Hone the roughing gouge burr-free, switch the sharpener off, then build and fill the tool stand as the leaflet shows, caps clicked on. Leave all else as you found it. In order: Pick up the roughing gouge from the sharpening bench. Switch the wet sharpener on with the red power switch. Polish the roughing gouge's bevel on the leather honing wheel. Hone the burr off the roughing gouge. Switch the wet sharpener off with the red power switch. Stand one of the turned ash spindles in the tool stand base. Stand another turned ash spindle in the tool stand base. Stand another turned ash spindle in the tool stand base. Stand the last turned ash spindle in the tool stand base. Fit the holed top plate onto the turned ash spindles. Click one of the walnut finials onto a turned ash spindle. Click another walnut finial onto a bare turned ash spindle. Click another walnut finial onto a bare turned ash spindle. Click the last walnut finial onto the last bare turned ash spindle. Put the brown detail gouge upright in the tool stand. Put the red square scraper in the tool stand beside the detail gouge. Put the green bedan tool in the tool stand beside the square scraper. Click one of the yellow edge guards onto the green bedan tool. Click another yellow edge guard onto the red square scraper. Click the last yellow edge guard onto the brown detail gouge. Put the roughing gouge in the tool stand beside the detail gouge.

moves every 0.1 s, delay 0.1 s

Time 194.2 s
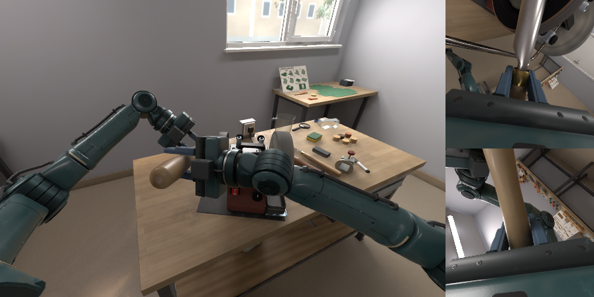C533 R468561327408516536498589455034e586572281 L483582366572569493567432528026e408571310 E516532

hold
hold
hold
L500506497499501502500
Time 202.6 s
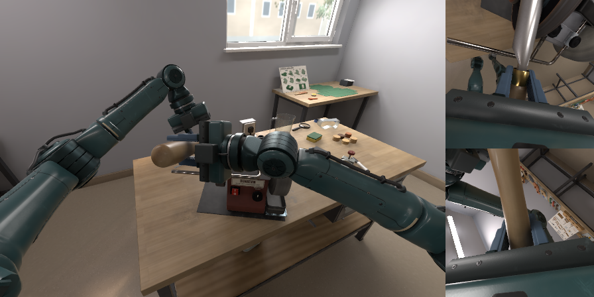C533 R470555330408518536500589455033e587566282 L484579368539591485592463511026e423557320 E516532

R500499500
hold
hold
hold
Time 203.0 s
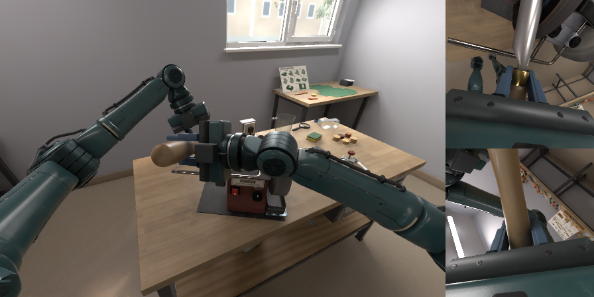C533 R470555330408518536500589454033e587566282 L484579368539591485592463511026e423557320 E516532

hold
hold
hold
hold
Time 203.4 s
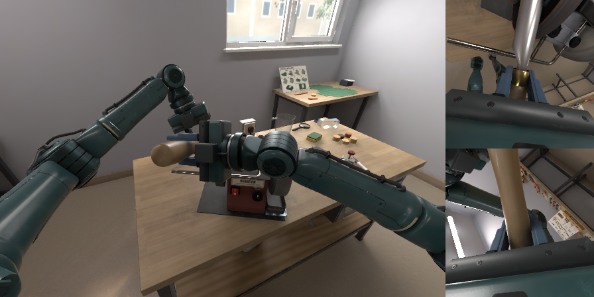C533 R470555330408518536500589454033e587566282 L484579368539591485592463511026e423557320 E516532

hold
hold
hold
hold
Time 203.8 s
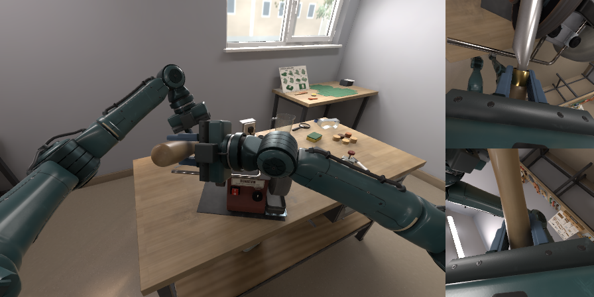C533 R470555330408518536500589454033e587566282 L484579368539591485592463511026e423557320 E516532

hold
R501502499500499498500 L500501499500499498500
R501505498500498497500 L500503498500499497500
R500507497501499497500 L500505497501499497500
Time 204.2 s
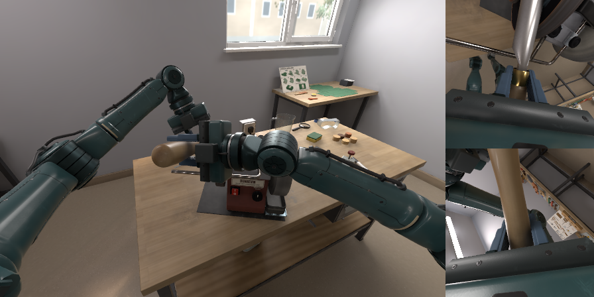C533 R470557330408520534502589454033e587565282 L484580367541590485591461513026e422559319 E516532

R500508496e502500499 L500506496
R500507496 L499506496
R500505498 L500506496499501500500e497501499
R500502499 Le498500499
